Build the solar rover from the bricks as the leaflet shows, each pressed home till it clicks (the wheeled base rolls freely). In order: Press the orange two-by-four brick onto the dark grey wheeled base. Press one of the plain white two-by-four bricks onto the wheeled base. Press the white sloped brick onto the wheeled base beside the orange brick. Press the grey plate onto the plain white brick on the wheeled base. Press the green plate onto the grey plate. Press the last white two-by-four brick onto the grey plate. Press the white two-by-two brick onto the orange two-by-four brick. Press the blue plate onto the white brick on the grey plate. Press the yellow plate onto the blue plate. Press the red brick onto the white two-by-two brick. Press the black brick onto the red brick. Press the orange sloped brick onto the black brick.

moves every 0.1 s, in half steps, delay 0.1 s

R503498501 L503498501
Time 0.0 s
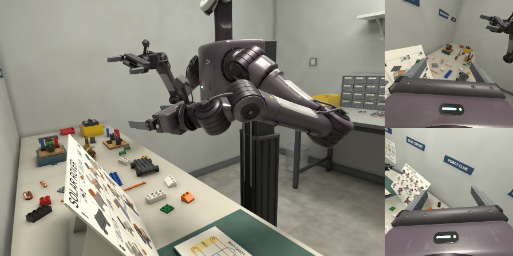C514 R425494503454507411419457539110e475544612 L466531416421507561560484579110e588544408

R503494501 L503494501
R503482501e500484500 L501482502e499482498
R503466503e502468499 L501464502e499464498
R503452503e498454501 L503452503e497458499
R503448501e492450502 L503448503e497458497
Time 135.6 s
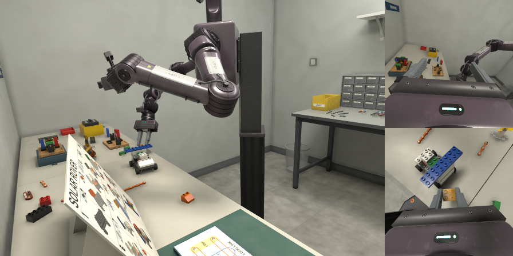C514 R432589530482577439404500528030e476507635 L421510502467507594593484534110e520523429

R503458495500536500500
R504460492500534500500
R506462487500534500500
R513470481500536500500
R515476476501536502500
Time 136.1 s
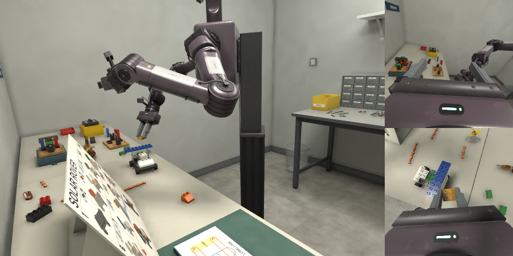C514 R432578528463577448419501559030e477507636 L421510502467507594593484534110e520523429

R518488471501536502500
R520498471500536500500
R521506472500536500500
R519510475500532500500
R515516482500520500500
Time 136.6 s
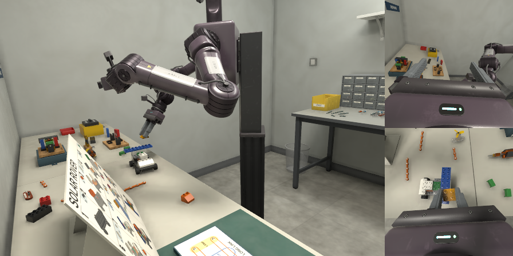C514 R437575520447577464444500583030e475515624 L421510502467507594593484534110e520523429

R508520493
R503512501
hold
hold
hold
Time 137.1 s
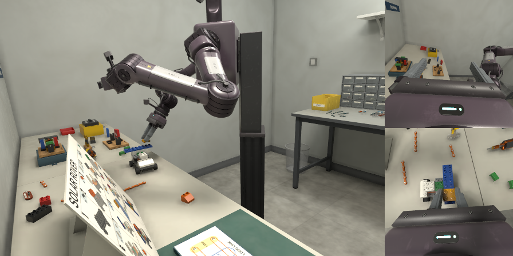C514 R438579518445577469452500588030e475518619 L421510502467507594593484534110e520523429

hold
hold
R504498501
R504498499
hold
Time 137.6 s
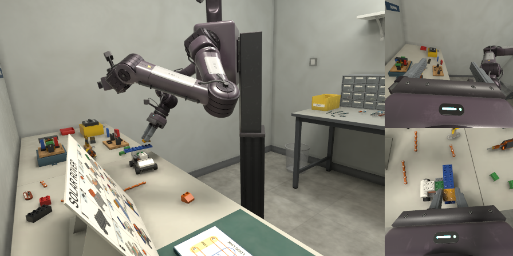C514 R439579518445577469452500587030e475518619 L421510502467507594593484534110e520523429

hold
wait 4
R492500496508500506500
R482500489516500512500
R476500483523500514500
R476502483525500513500
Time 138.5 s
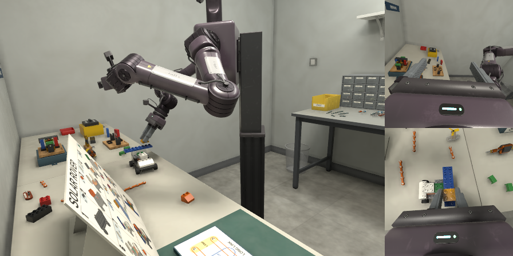C514 R436579516441577474452493587030e474518615 L421510502467507594593484534110e520523429

R478504484521502512500
R482506489518502511500
R490508495511500507500
R497510499
R501510502
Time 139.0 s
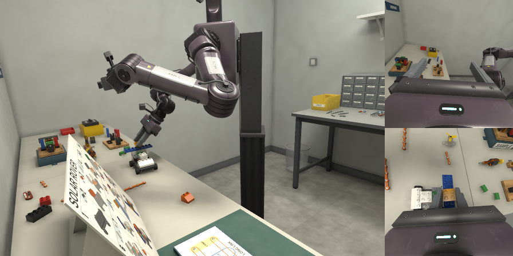C514 R430581512434574488454472584030e472519601 L421510502467507594593484534110e520523429

R503506501
R503504501
R501500502
R501498504
R502498506
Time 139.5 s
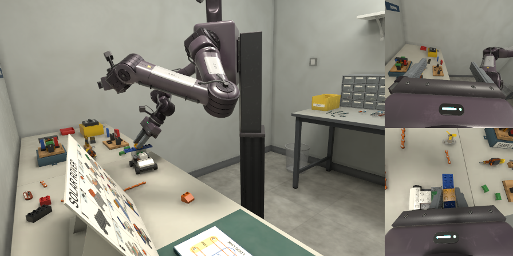C514 R430583512434574488454472584030e472518601 L421510502467507594593484534110e520523429

R502502506
R501504504497500499500
R499506504487500492500
R498504507476500485500
R501504508469500483500
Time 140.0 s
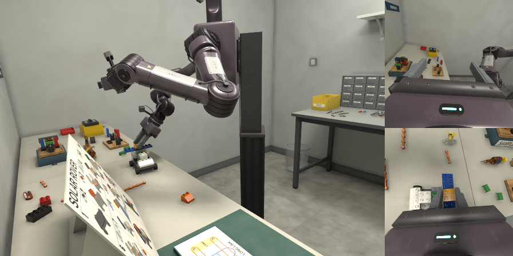C514 R430584513436575485453477585030e471517604 L421510502467507594593484534110e520523429

R502502508470500484500
R504504505482498489500
R503508501
R504512499
R503516501
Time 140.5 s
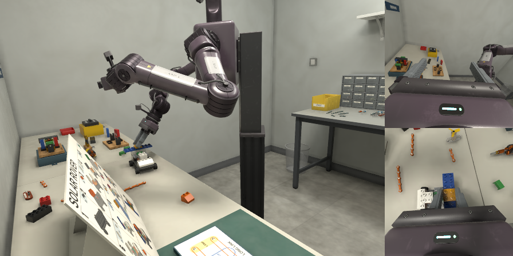C514 R429584514444577469451500587030e472515614 L421510502467507594593484534110e520523429

R503516503501500497500
R502514506503500497500
R502508506
R501502504500500500500
hold
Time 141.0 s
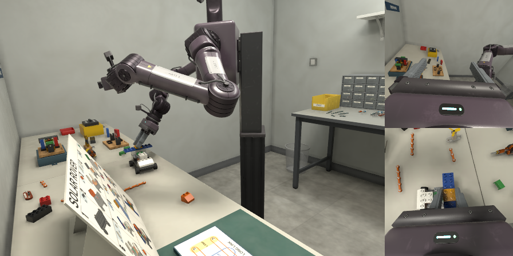C514 R429584514444577469452500587030e472515613 L421510502467507594593484534110e519523429

hold
hold
hold
hold
R503498501
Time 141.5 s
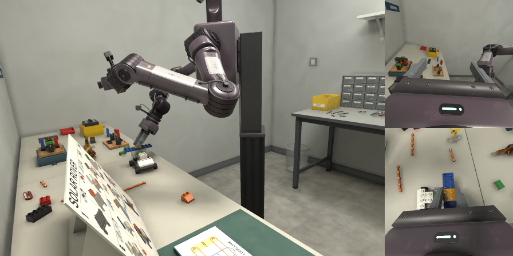C514 R429584514444577469451500587030e472515614 L421510502467507594593484534110e520523429

hold
hold
hold
R503498501500500500511 L503498503500500500460
L503498501500500500460
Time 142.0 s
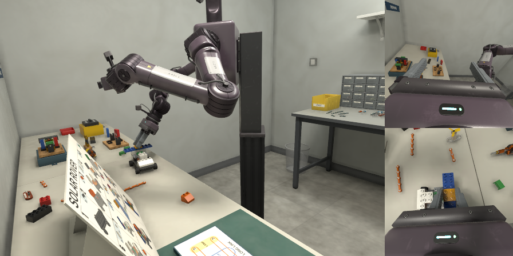C514 R429584514444577469451500587030e472515614 L421510502467507594593484534110e520523429

L503498501500500500460
hold
L505498503500500500460
L505498503500500500470
hold
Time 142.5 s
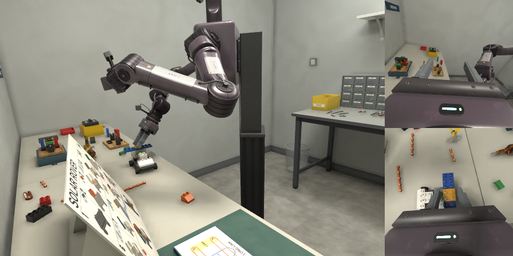C514 R429584514444577469451500587041e472515614 L421510502467507594593484534070e520523429

hold
L502500499
R503484501 L491512490496492501500
R503464503 L479526480492482501500
R505450523500504500500 L469538470489474497500
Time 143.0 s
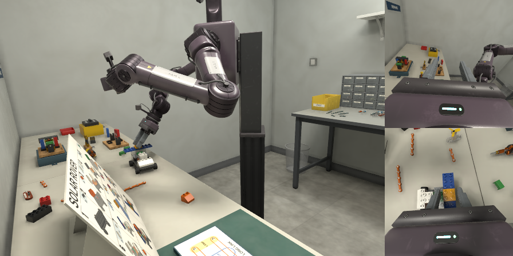C514 R429583514444577469451500587041e472515614 L420511501465508593592484536054e520523429

R509444548499508503500 L462548462486470496500
R512452572499512503500 L457552459486468494500
R513468592499514503500 L457552459487466494500
R515482605499516504500 L457552457487466494500
R515490606499516504500 L459552457487466492500
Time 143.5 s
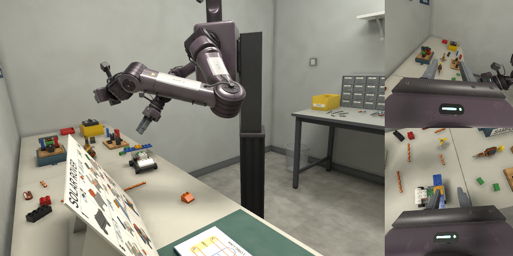C514 R431571528441576473459500591041e475514627 L409525490441520578577486562054e525524431

R516494604499516503500 L461552456487466492500
R516496604499516504500 L460550454487466492500
R515498606499516504500 L460552454488466489500
R515498606499516503500 L460552454490466488500
R517498606499516504500 L460550454491466490500
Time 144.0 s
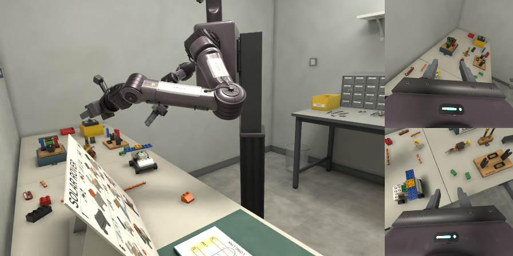C514 R435569558434573482473500596041e488507650 L397540478422534553552489585054e525526433

R517498606499516504500 L463550455490466488500
R516496608499516504500 L464550455492466488500
R517496606499514504500 L464550455492468488500
R517496606501514504500 L464552453493468485500
R517498606501516504500 L464550453496466487500
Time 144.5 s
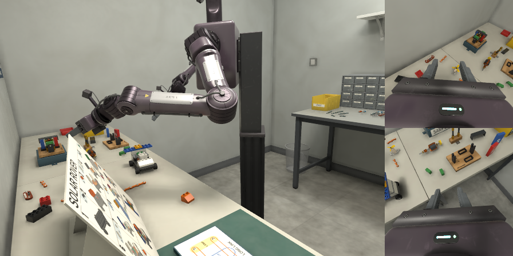C514 R440569587430571491488500599041e511495668 L385554465415547523522493597054e519530434

R517498606499516504500 L464550455496466487500e457522516
R517498606499516504500 L467550456495466485500
R517496606499516504500 L467552456498466486500
R517498606501516504500 L469552455498466486500
R517498606501514504500 L470554457500466485500
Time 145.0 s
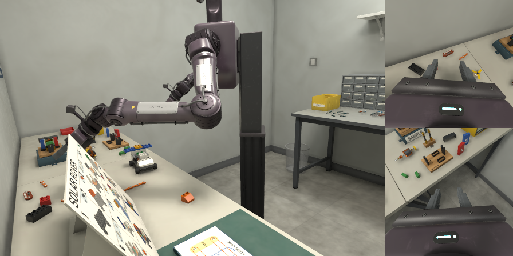C514 R444568617427568502503500600041e539488674 L375569452419559494489496599054e507534438

R517496606501514504500 L470554457501466485500
R517496606499516504500 L473556460501468485500
R516498604499516504500 L476558464502468487500e442514535
R516498596501514504500 L482560470502468487500
R515496586501514504500 L488558476505470488500
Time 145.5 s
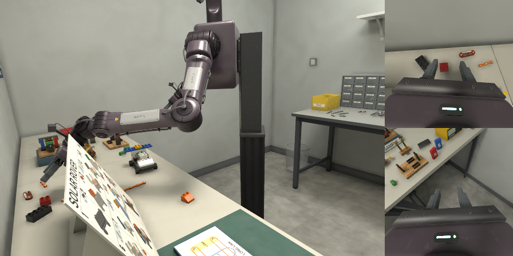C514 R448567646425565513517500598041e558482671 L366585440434569471458499591054e492538445

R512496570501510502500e525498494 L493546485502480493500
R510498549e518502496 L499534496
R509498529500502500500e508500498 L503518497
hold
hold
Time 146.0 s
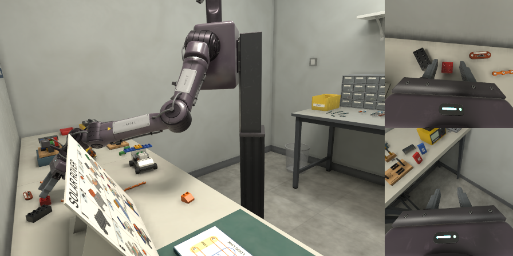C514 R451567663426564519524500597041e565480669 L364597437444574463445500583054e484539450

hold
hold
hold
hold
R499498498 L504496499
hold
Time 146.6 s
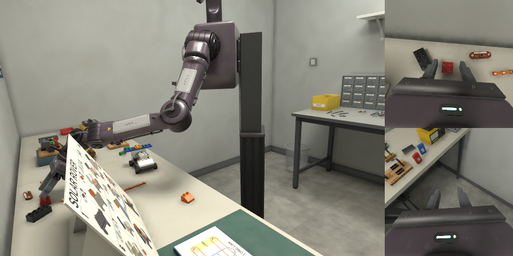C514 R451567663426564519525500597041e565480669 L364597437444574463445500584054e484539450

hold
hold
L501514497502500499500
L503528495
L503530497
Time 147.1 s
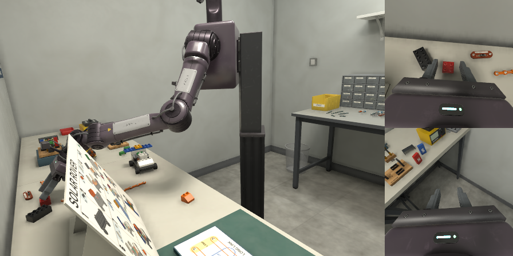C514 R451567663426564519525500597041e564480669 L364599436444574463445500584054e484539450

L502524499
L502512499
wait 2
L502498499500500500460
L502498499500500500460
L502500499500500500460
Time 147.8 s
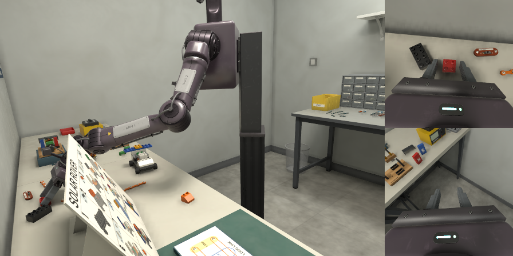C514 R450567663426564519525500597041e564480669 L364604436444574463445500584054e483539451

hold
L502498499500500500460
L502498499500500500464
L502498499
hold
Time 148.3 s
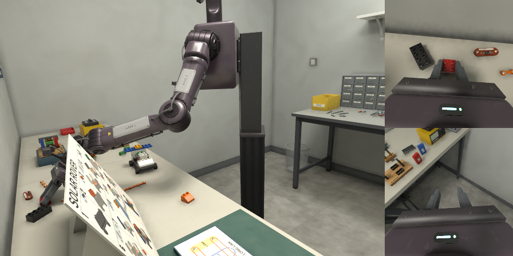C514 R450567663426564519525500597041e564480669 L364604436444574463445500584030e483539451

L503486501
L505468503
L513454508500508500500
L528448521500522500500e542502480
L541452531501532502500e558504479
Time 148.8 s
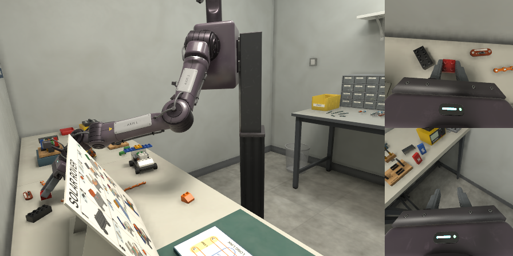C514 R450567663426564519525500597041e564480669 L366596438442574466449500586030e485539449

L550460537501534502500
L553468540500536500500
L554476544500536500500
L556480545502536499500
L558482544502536499500e551488484
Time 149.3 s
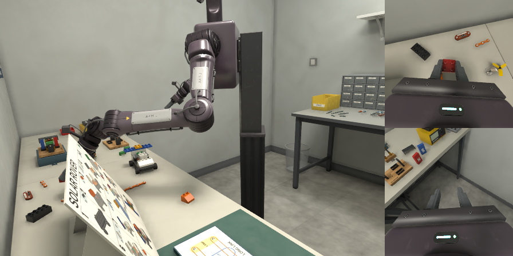C514 R451567663426564519525500597041e564480669 L380587449434574487480500598030e503538442

L560484544500536500500e548486485
L561486546500536500500e545482483
L559484546500538500500e541478483
L561484546500538500500e539478483
L560486544502536499500e535478485
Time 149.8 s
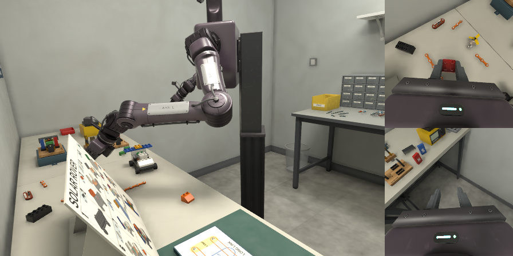C514 R451567663426564519525500597041e564480669 L397582461433574510516500599030e517533437

L560486544502536499500e534476487
L560484544500536500500e532476488
L563484545500536500500
L563484545500536500500
L562484543500536500500
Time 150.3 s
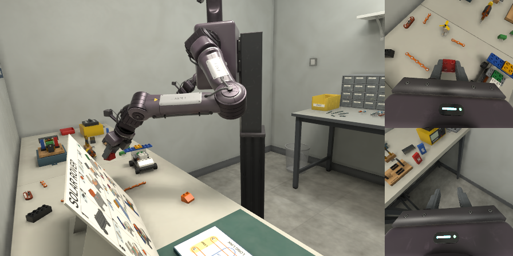C514 R451567663426564519525500597041e564480669 L414578474441574532548500588030e527526433

L564486542500536500500
L564488542502536499500
L565488544502536499500
L567490544500536500500
L563496541500534500500
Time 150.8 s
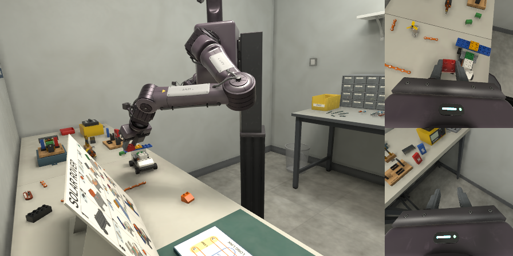C514 R451567663426564519525500597041e564480669 L431575486455574551575500566030e533520431

L560502537500532500500
L545510530500526500500
L524518515
L509518503
hold
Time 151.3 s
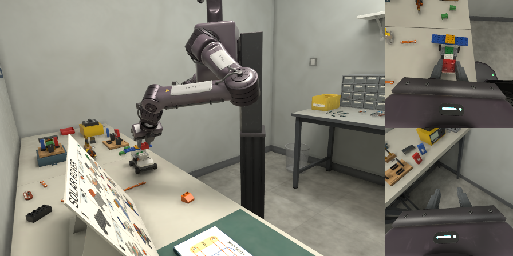C514 R451567663426564519525500597041e564480669 L443577494467574559587500549030e535516429

L502502499
hold
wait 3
L499500498
hold
L501498497
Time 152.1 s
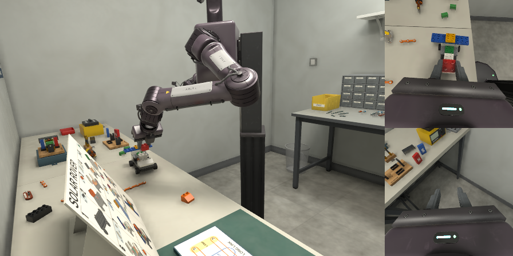C514 R451567663426564519525500597041e564480669 L443578494467574559587500549030e535516430

hold
hold
L502500499
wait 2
L495504510492500494500
L490508522484502490500
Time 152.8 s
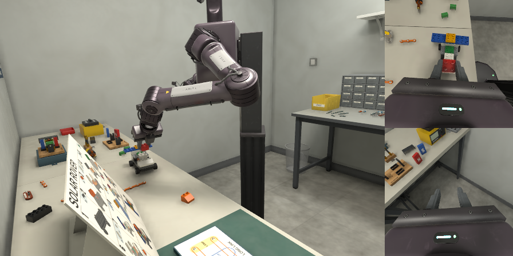C514 R451567663426564519525500597041e564480669 L442578494467575558587500549030e535516429

L486510530479502488500e418506480
L486510534477500486500
L486510530477500488500
L490512520480500490500
L495514510
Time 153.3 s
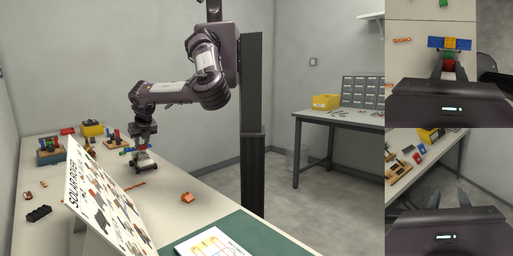C514 R450567663426564519525500597041e564480669 L438582502477588542588500548030e512517424

L499514504497500499500
L503512501500500500500
L504508499
hold
L501502497
